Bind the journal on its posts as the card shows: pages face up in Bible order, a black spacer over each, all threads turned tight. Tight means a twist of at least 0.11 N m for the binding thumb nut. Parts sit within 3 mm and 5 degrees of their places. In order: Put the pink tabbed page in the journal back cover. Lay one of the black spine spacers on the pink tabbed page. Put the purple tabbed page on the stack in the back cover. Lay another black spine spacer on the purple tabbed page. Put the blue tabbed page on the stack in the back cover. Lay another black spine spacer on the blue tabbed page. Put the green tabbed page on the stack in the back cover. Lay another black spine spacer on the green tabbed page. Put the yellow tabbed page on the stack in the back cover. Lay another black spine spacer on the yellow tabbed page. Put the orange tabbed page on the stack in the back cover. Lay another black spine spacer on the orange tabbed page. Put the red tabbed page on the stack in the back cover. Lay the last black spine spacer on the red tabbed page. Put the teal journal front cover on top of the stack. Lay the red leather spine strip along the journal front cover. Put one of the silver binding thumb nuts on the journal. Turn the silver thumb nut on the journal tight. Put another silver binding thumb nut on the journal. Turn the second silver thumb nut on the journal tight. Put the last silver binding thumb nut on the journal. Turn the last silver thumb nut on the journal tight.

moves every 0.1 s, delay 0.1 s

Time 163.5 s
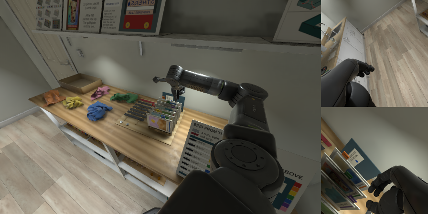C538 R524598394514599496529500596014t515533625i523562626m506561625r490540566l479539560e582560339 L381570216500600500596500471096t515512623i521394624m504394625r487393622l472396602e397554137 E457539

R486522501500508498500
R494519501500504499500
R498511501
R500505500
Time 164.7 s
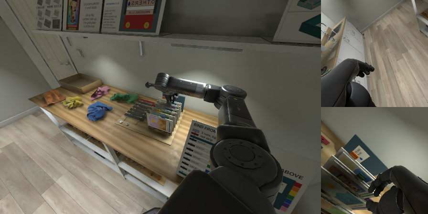C538 R518607394516599495541498591014t515533625i523562626m506561625r490540566l479539560e573564344 L381570216500600500596500471096t515512623i521394624m504394625r487393622l472396602e397554137 E457539

hold
hold
R499504500
R499508500
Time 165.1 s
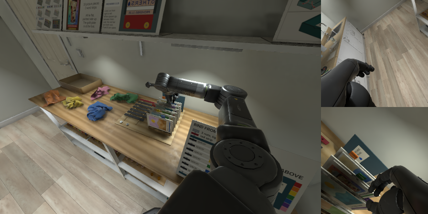C538 R518607394516599495541498591014t515533625i523562626m506561625r490540566l479539560e573564344 L381570216500600500596500471096t515512623i521394624m504394625r487393622l472396602e397554137 E457539

R500515500
R500520500
R500522500
R500519500
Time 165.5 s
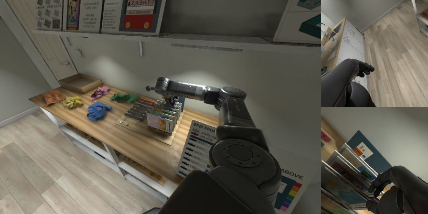C538 R518613394516598495541498591014t515533625i523562626m506561625r490540566l479539560e573566344 L381570216500600500596500471096t515512623i521394624m504394625r487393622l472396602e397554137 E457539

R500514500
R500509500
hold
hold
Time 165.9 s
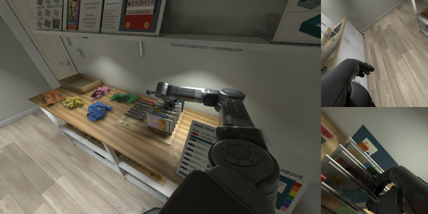C538 R518619394516599495541498591014t515533625i523562626m506561625r490540566l479539560e573568344 L381570216500600500596500471096t515512623i521394624m504394625r487393622l472396602e397554137 E457539

hold
Rt500506500i500494500m500495500
hold
Rt500506500i500493500m500495500
Rt500505500i500493500m500494500
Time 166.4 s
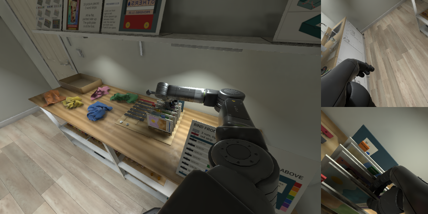C538 R518619394516599495541498591005t515537625i524557626m506557626r490540566l479539560e573568344 L381570216500600500596500471096t515512623i521394624m504394625r487393622l472396602e397554137 E457539

Rt500501500i500498499m500494500
Rt500508497i499495497m500497498r500500499l500500499
Rt501516494i498492496m499495496r500500497l500500497
Rt502522490i498489495m499492494l501500497
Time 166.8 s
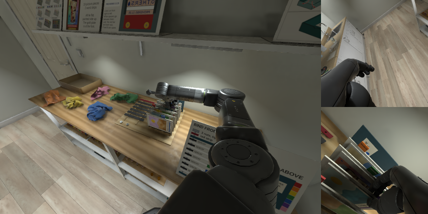C538 R518619394516599495541498591002t515538625i524555626m506555626r490540566l478539559e573568344 L381570216500600500596500471096t515512623i521394624m504394625r487393622l472396602e397554137 E457539

Rt502520492r500500497
Ri497488496m500491495r500500497l501501497
hold
Rr500500497
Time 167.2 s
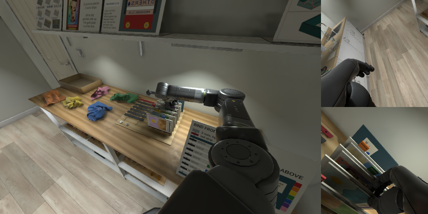C538 R518619394516599495541498591000t515540624i524555626m507555625r490540562l479540556e573568344 L381570216500600500596500471096t515512623i521394624m504394625r487393622l472396602e397554137 E457539

Rt502520492m499491496r500500497l500500498
hold
R500493499r500501497l500500498
R502485499
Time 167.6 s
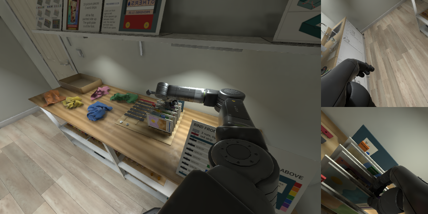C538 R518619394516599495541498591000t515540624i524555626m507555625r490540559l479540553e573568344 L381570216500600500596500471096t515512623i521394624m504394625r487393622l472396602e397554137 E457539

R507471497500500503500
R515463493501501506500r500501499l500501499
R529465486503501511500
R541473482504501515500
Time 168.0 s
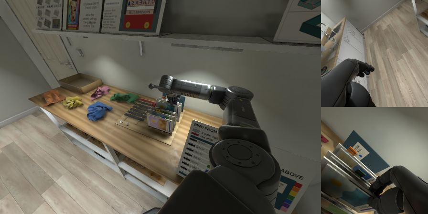C538 R522608392511599496542499591000t515540624i524554626m507555625r490541557l478541552e578564342 L381570216500600500596500471096t515512623i521394624m504394625r487393622l472396602e397554137 E457539

R550480479504502518500r500501499l500501499e564469448
R551485478503502519500e560470437
R549489477502503519500e552473431
R548490478502504520500e542477428
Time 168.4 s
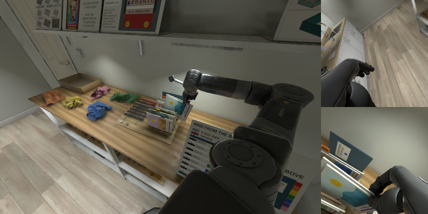C538 R542599383483599502544506590000t515540624i524554626m507555625r490542556l478542551e605549316 L381569216500600500596500471096t515512623i521394624m504394625r487393622l472396602e396554138 E457539

R547492479501505519500e534485428
R546495480499505519500
R544498480498505519500
R545500482496506518500
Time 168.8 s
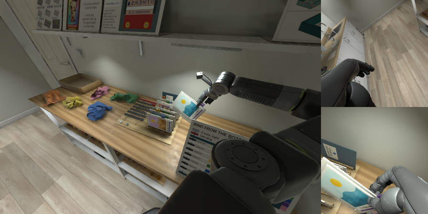C538 R558597376461592504547516587000t515540624i524554626m507555625r490542556l478542551e615546295 L381570217500600500596500471096t515512623i521394624m504394625r487393622l472396602e396554138 E457539

R545504486494506517500e507509457
R545509491491505516500e504513472
R543513497488504514500e502513489
R539516502486504511500e501511502
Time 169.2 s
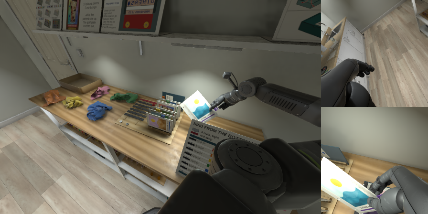C538 R576599370441580500547535581000t515540624i524555626m507555625r490542556l478542551e618548277 L381569217500600500596500471096t515512623i521394624m504394625r487393622l472396602e396554139 E457539

R533515505487503508500
R528512504490501505500
R520506501494501503500
R513501499497500501500
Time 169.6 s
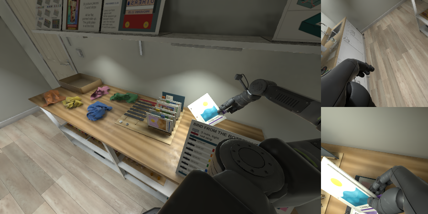C538 R589605371432572489545553572000t515540624i524555626m507555625r490542556l478542551e618552279 L381569217500600500596500471096t515512623i521394624m504394625r487393622l472396602e396554138 E457539

R506499498
hold
hold
hold
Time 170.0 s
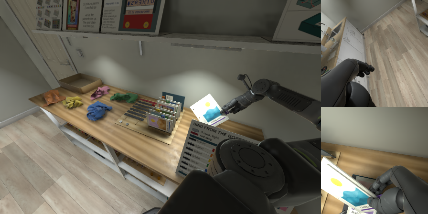C538 R591605371432572488544554571000t515540624i524555626m507555625r490542556l478542551e618552280 L381569217500600500596500471096t515512623i521394624m504394625r487393622l472396602e396554138 E457539

hold
hold
R498499500
hold
R498499501t503520492r499501500
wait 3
B498499500
